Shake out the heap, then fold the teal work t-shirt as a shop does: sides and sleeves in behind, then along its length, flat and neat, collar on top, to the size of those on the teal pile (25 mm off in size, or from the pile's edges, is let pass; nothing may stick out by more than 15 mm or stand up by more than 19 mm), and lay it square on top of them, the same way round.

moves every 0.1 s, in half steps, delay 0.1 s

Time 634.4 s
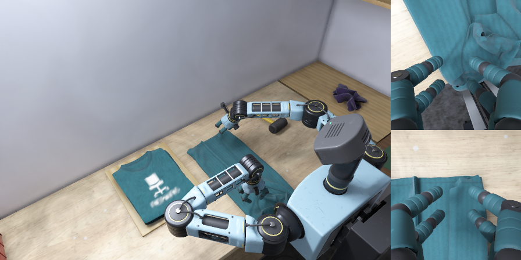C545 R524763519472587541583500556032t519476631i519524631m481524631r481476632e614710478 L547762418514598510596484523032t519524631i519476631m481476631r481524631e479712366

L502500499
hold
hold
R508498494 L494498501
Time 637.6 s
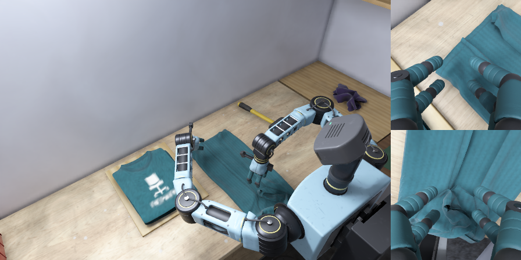C545 R555765439499600501556499583045t519469631i519531631m481531631r481469632e619706480 L486765495513576564598499481032t519524631i519476631m481476631r481524631e487722383

hold
L503500503503500501500
hold
hold
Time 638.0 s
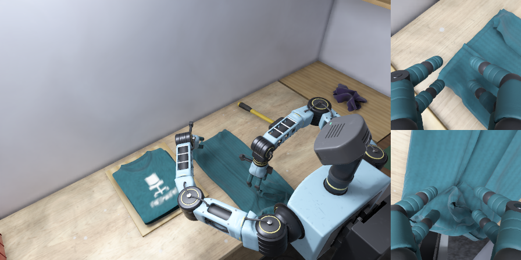C545 R554765437500600500555500584045t519469631i519531631m481531631r481469632e617707479 L486766498513575565598500480032t519524631i519476631m481476631r481524631e489723386

L504498498
hold
hold
R504500500
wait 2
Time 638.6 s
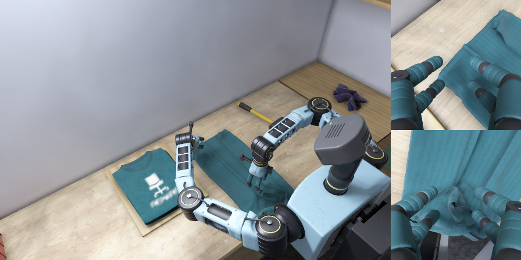C545 R554765437500600500555500584045t519469631i519531631m481531631r481469632e617707479 L486766498513574566598500480032t519524631i519476631m481476631r481524631e489723385

hold
hold
R502504499
R502508499m500499500r500501500
R502518499
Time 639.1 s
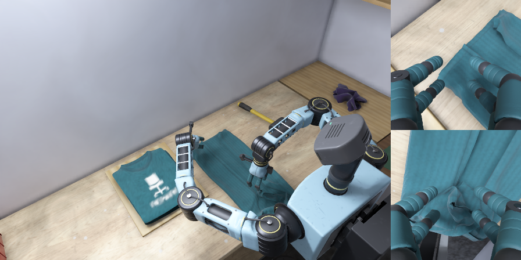C545 R554766437500600500555500584045t519469631i519531631m481531631r481469632e617707479 L486766498513574566598500480032t519524631i519476631m481476631r481524631e489723385

R501524497t500501499i500498499m500498499r500502499
R501530497t500501500i500499500m500499500r500501500
R501532497i500498500m500498500r500502500
R501534497t500504500i500494499m500494499r500506499
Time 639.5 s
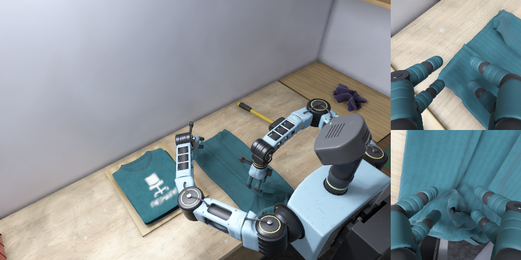C545 R554770437500600500555500584043t519470631i519530631m481529631r481471631e617709479 L486766498513574566598500480032t519524631i519476631m481476631r481524631e489723385

R499534498t500500501i500499500m500499500r500501500
R499534498t500504500i500494499m500494499r500506499
R501532497t499500500i500501500m500502500r500498500
R501526497499498503500t500500499
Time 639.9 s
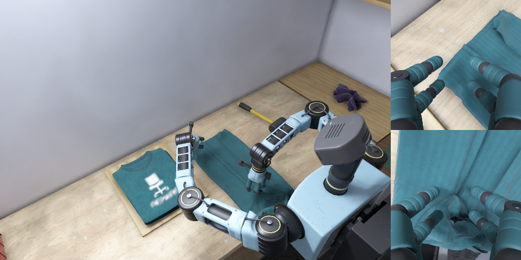C545 R554776437501600500555500584037t519473631i519526631m481525631r481475631e616711479 L486766498513574566598500480032t519524631i519476631m481476631r481524631e489723385

R501518497t500499500
hold
hold
hold
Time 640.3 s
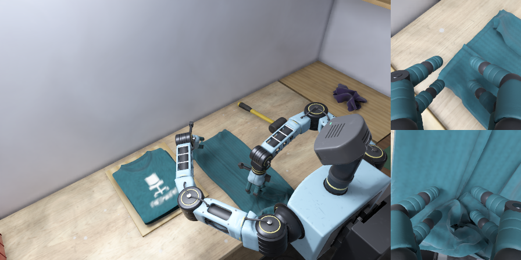C545 R554779436500600500554501584039t518472631i519527631m481528631r481472631e616713479 L486766498513574566598500480032t519524631i519476631m481476631r481524631e489723385

hold
Rt500510500i500491500m500490500r500510500
R502498499502502499500t500506499i500493499m500492499r500508499
Rt500504500i500497500m500497500r500503500
Rt500505500i500496500m500496500r500504500
hold
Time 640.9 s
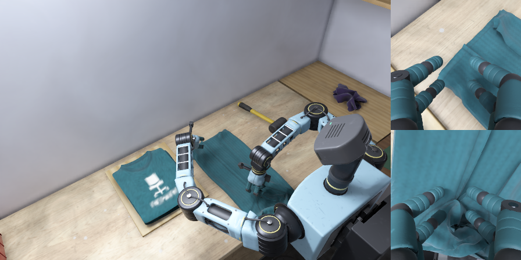C545 R554779436500600500555500584027t518478631i519521630m481521630r481479630e616713479 L486766498513574566598500480032t519524631i519476631m481476631r481524631e489723385

Rt500505500
Rt500505500i500496500m500496500r500504500
Rt500505500i500496500m500496500r500504500
Rt500505500m500496500r500504500
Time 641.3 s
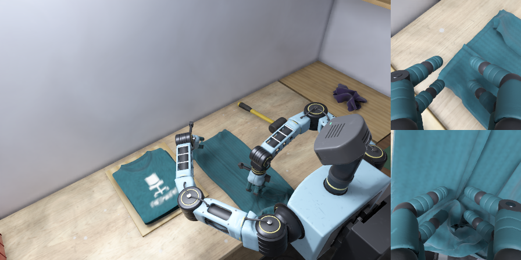C545 R554779436500600500555500584018t518484631i519518631m481518631r481482631e616713479 L486766498513574566598500480032t519524631i519476631m481476631r481524631e489723385

Rt500505500i500496500m500496500r500504500
Rt500505500i500496500m500496500r500504500
Rt500505500m500496500r500504500
Rt500505500i500496500m500496500r500504500
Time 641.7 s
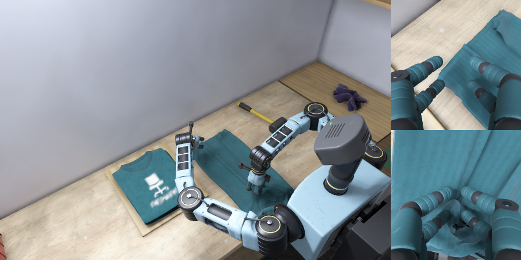C545 R554779436500600500555500584007t518490631i519514631m481514631r481486631e616713479 L486766498513574566598500480032t519524631i519476631m481476631r481524631e489723385

Rt500505500i500496500m500496500r500504500
Rt500505500m500496500r500504500
Rt500505500i500496500m500496500r500504500
Ri500496500m500496500r500504500
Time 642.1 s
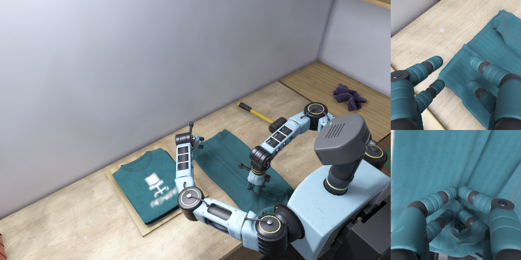C545 R554779436500600500555500584000t518496631i519510631m481509631r481491631e616713479 L486766498513574566598500480032t519524631i519476631m481476631r481524631e489723385

Ri500495500m500495500r500504500
Ri500494500r500503500
Ri500493499m500499499r500501499
Ri500492499r500501499
Rt500504498i500492497m500496498r500504498
Rt500513493i500481490m500482492r500517492
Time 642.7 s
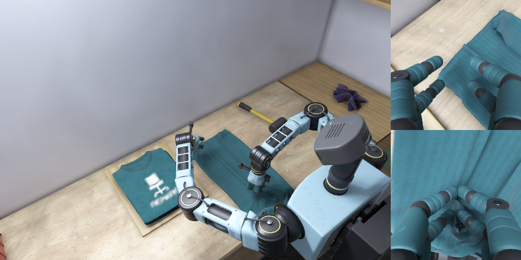C545 R554779436500600500555500584000t518496633i519508633m481508631r481492631e616713479 L486766498513574566598500480032t519524631i519476631m481476631r481524631e489723385

Rt500521487i500470481m500471483r500529483
Rt500526483i500464473m500464475r500535475
R502500499498500501500i500464473
R503500501496498502500r500535475
R504498505491494504500
R505498511484490509500
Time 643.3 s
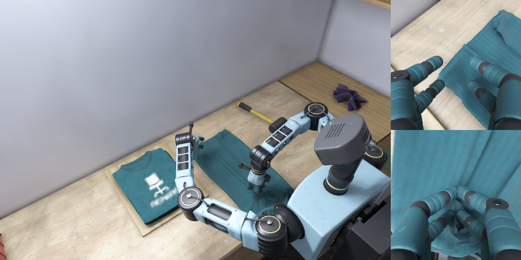C545 R554779436500600499554501584000t518498631i519507632m481507631r481492631e616713479 L486766498513574566598500480032t519524631i519476631m481476631r481524631e489723385

R506498517477486513500
R505498520472484515500
R506498522469482514500
R505500520467482515500
